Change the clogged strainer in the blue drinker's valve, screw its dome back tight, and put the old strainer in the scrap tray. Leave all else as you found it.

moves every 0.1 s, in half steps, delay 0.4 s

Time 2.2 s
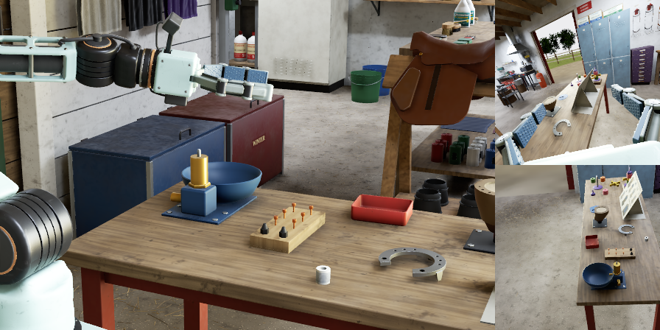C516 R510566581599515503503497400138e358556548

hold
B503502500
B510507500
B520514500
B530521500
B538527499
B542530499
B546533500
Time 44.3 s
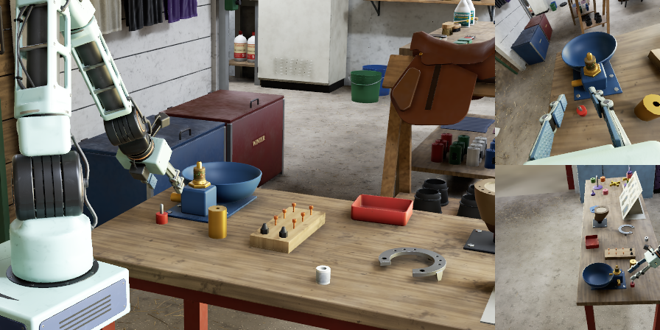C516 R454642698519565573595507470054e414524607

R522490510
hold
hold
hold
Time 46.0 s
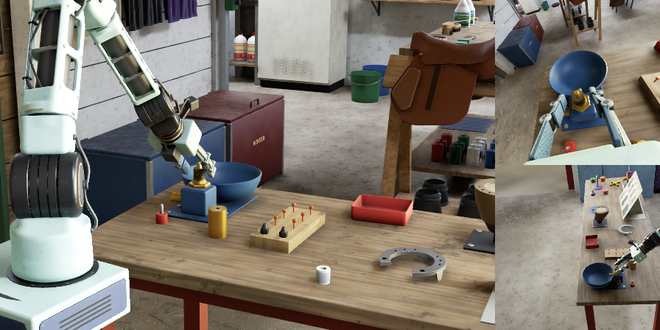C516 R470640712525567570594500466054e421527614

R500500500500500500500
hold
hold
hold
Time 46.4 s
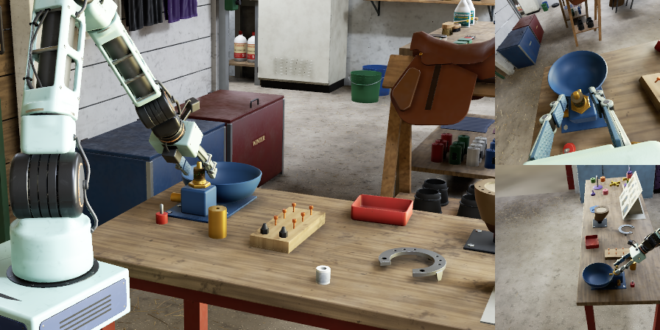C516 R471640713526567570594500465054e420528615

hold
R500500500500500500495
hold
hold
hold
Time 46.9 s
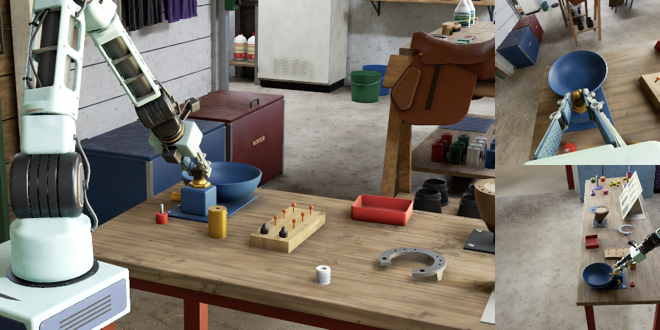C516 R470640713526567570594500465026e421528615

hold
R500476500
R500450500
R499434498
R503434501
R529444501499506498500
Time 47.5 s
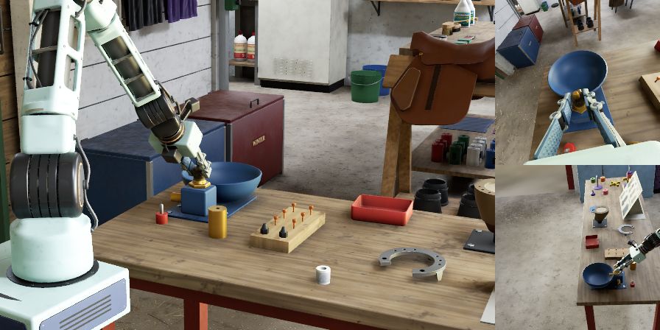C516 R470640713526567570594500465026e421528615

R561462500497514499500
R587490501497516499500
R603512500499516498500
R610524501499518498500
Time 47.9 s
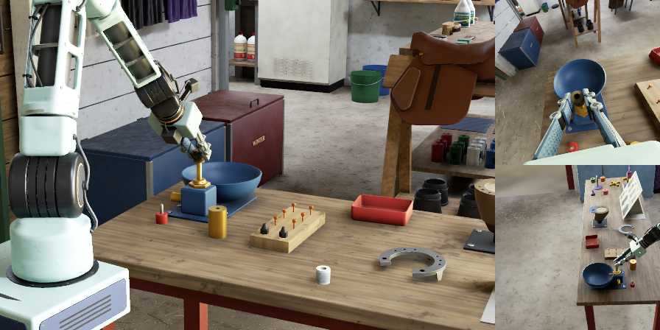C516 R471628713526567570594500465026e424522605

R612524500499518498500
R611524498499518498500
R608526497501516497500
R609526499501516497500
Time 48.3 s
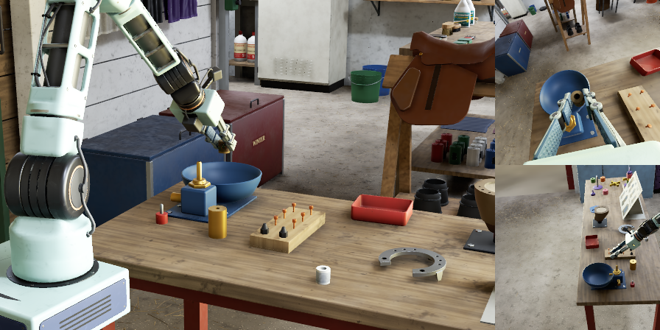C516 R488624713534568565589498455026e432523605

R610526501501516497500
R608526500502516499500
R608524500502516499500
R609524499502516499500
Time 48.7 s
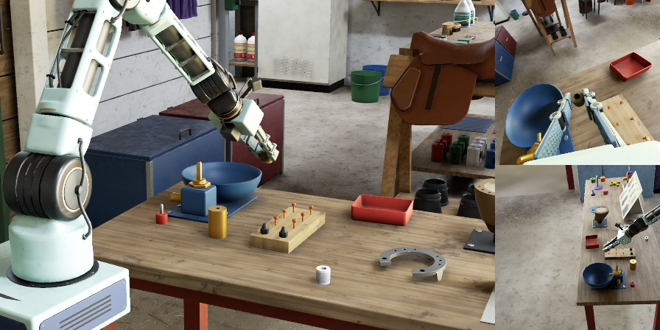C516 R509629712542568560583497445026e442529613

R609524499503516501500e561552519
R608524500503516501500e560556518
R608524500503516501500e562562514
R605528499503516501500
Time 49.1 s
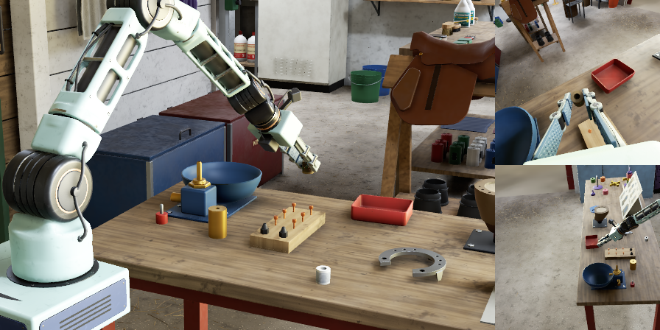C516 R536636712550567554575497434026e455538619

R602530499503516501500
R580528501503512498500
R555524502503510498500
R526512501
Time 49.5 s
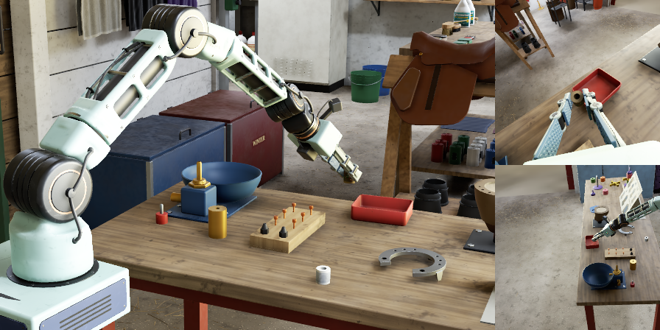C516 R560641712556568548566499425026e470551622

R507504500
hold
hold
R498518504
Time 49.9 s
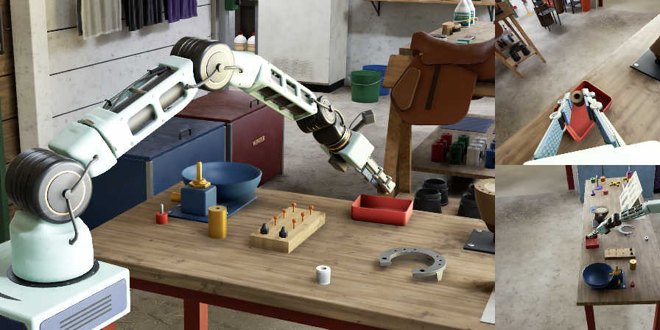C516 R578647712560567544559500419026e480565624

R498538504
R498550504
R496550505
R496540505
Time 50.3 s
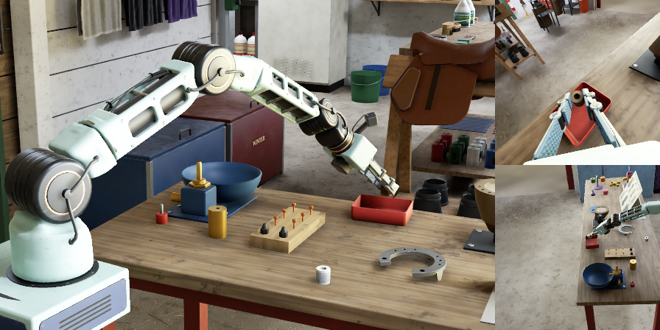C516 R579648712561567543558500419026e480566624

R498528501
R499512498
hold
hold
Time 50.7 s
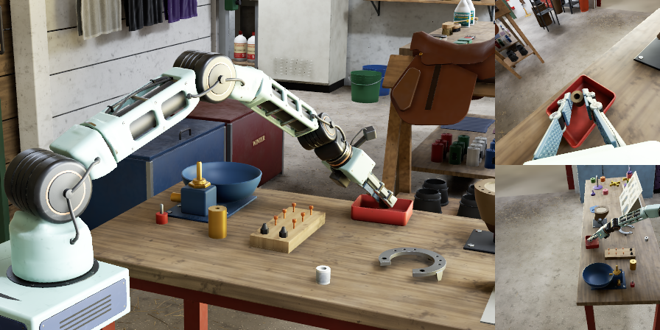C516 R578657713561567543558500419026e480571627

hold
R500504500500500500510
hold
hold
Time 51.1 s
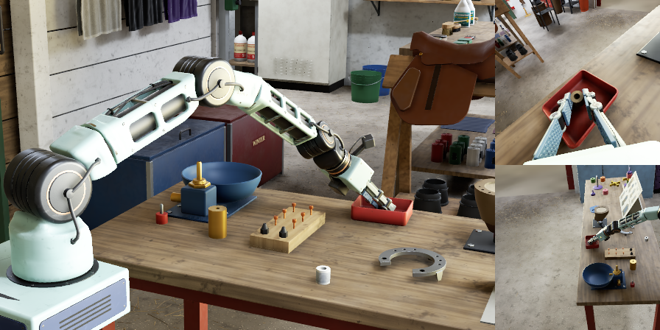C516 R578661713561566543558500419026e480573629

hold
hold
hold
R492478495
R486454488499500503500
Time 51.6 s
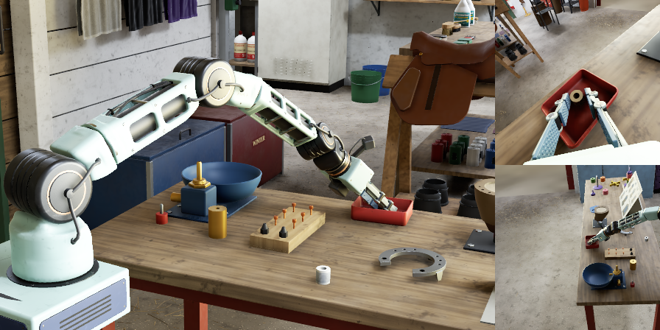C516 R578661713561566543558500419036e480573629

R473432474500498504500
R466424460500498504518
R458426446500498504500
R452440436500498504500
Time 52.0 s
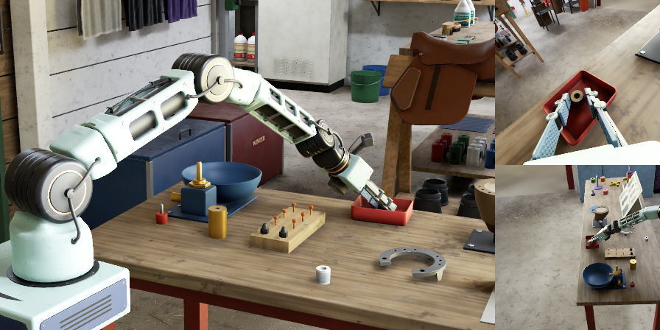C516 R578660712561566543558500419036e479571628

R449458423499498505500
R448474415500498507500
R449490412
R451500408499498505500
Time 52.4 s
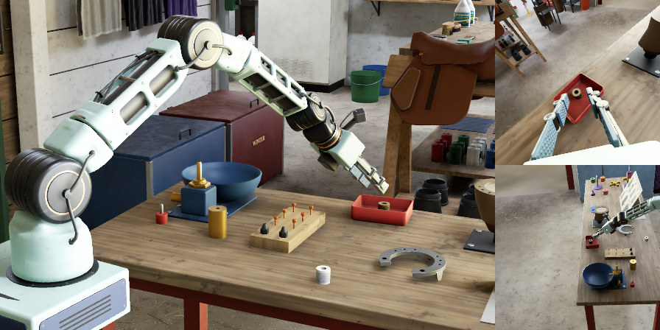C516 R569643703558568545559502419049e475554619

R450506411
R455508406498502504500
R455510406498502504500
R457510407498502504500e474470450
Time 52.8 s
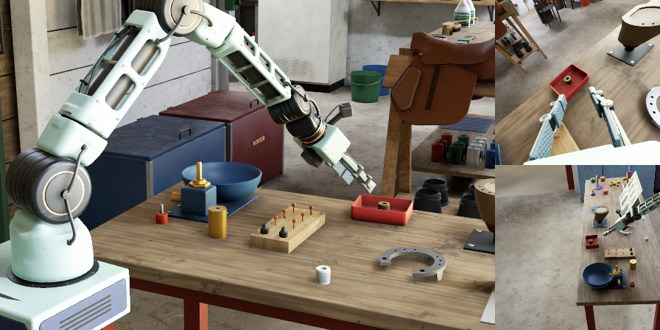C516 R559638686556569546560505420054e467537607

R461514405495504503500
R461516402495504503500
R464516402495504503500
R468516400495506503500
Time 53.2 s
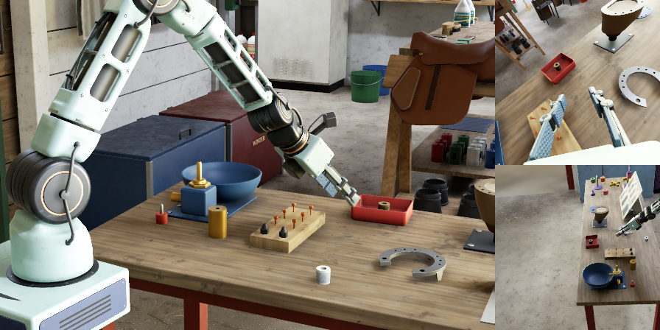C516 R548639664554571545560506420054e459528598

R465518404496506500500
R467522403496506500500
R468526405494506501500
R471528410494506501500
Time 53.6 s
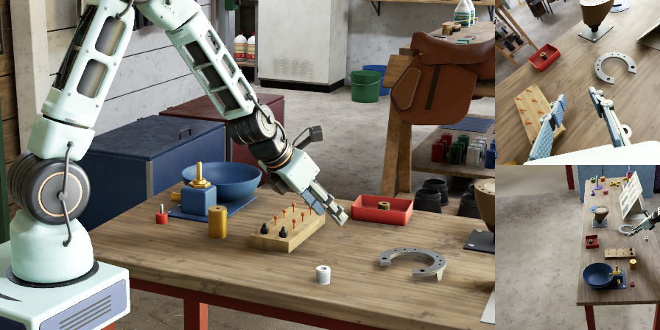C516 R539642643554573542557504418054e453523589

R478530434494506501500
R489528460
R496518482
R499506494498502501500
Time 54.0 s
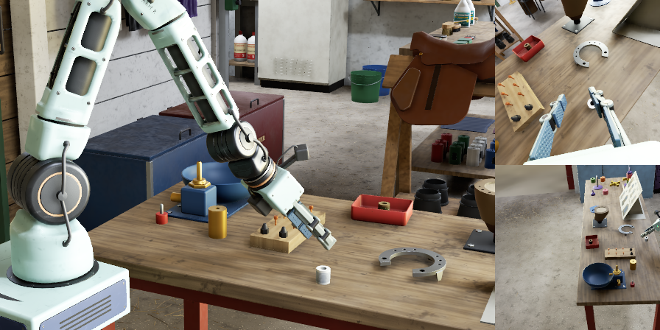C516 R532647622556574537553502415054e448520584

hold
hold
R508514505
R515530510e537518519
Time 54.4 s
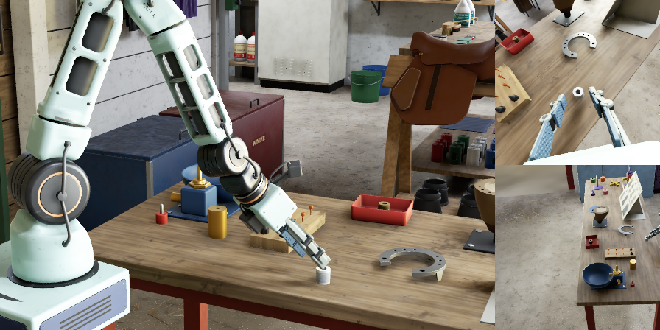C516 R529651614556575534552500414054e450521584

R519536512
R521534511
R517528513
R515522510
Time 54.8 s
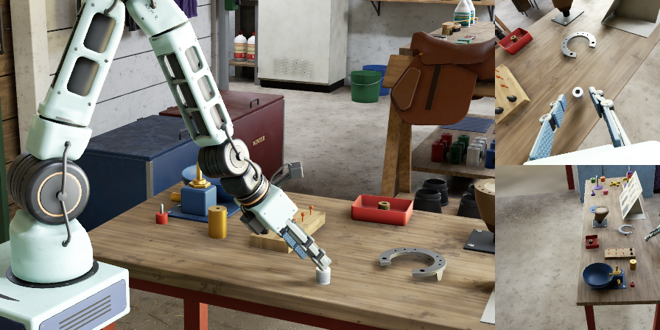C516 R530653615556576533551500414054e451521585

R508512505
hold
hold
R500500500500500500469
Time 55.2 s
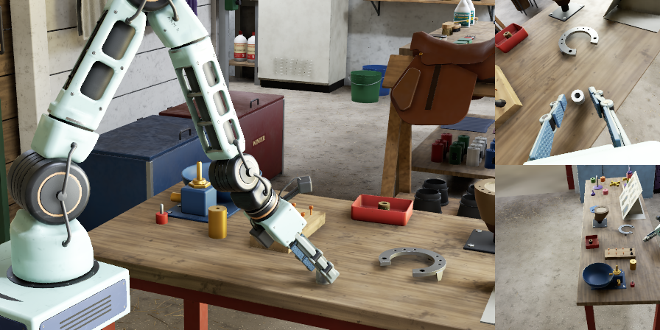C516 R534660617556576533551500414054e459526590

hold
hold
hold
hold
hold
